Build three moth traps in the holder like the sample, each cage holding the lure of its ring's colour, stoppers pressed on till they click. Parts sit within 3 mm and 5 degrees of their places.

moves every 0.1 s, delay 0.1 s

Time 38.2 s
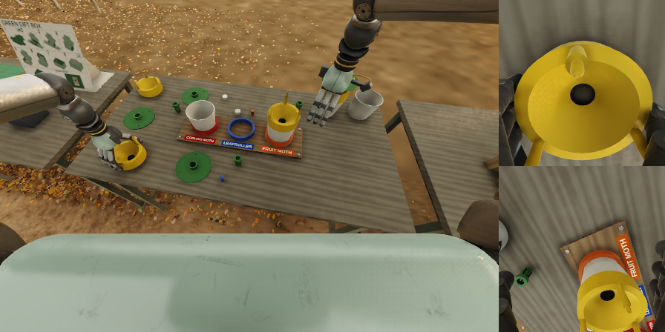C561 R571609371498600501450500414126t500417640i523582642m500582642r477582642e600515304 L372649347501600501538499593126t500577644i523434647m500431646r477435647e368547279 E500560

R552509490 L521476495500492500500t500489504m500509502
R553510490 L533474492500488500500t500490504
R553509491 L542476489500486501500
R552509491e520514489 L547479487500486500500
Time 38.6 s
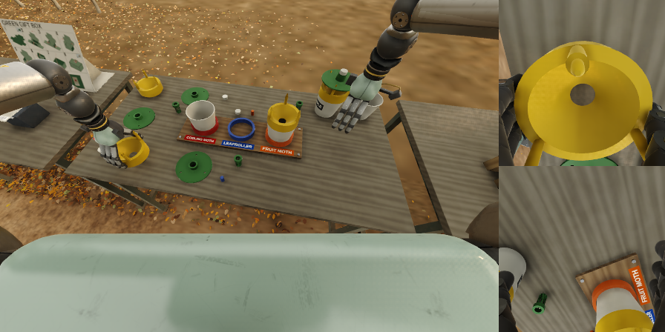C561 R594613367498600501450500414126t500417640i523582642m500582642r477582642e612519298 L383640345500600501524499597126t500577644i523435646m500432646r477436646e366544276 E500560

R553509490e519515490 L548480487500486500500
R551509490 L547482488499485500500e507487510
R551509491 L543484489499485499500e509485512
R551509491e511515494 L536486490500486499500e508489511
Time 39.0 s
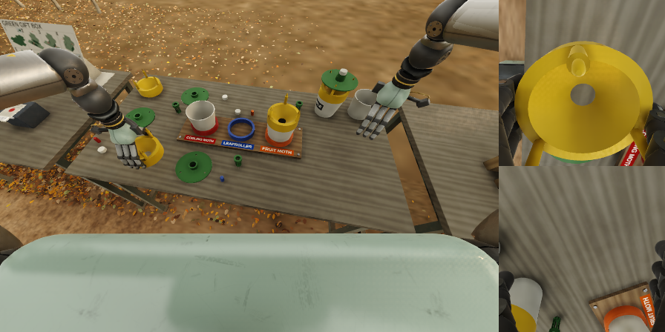C561 R617617364498600500450500414126t500417640i523582642m500582642r477582642e621525292 L403632339500600501502499600126t500578644i523436646m500432646r477436646e367540278 E500560

R551509491 L527489492500487500500e507491509
R550509490 L517493495500489500500e506494508
R545507492e503514502 L510496497500493499500e504495506
R537506493500500499500e501514504 L504498498499497499500
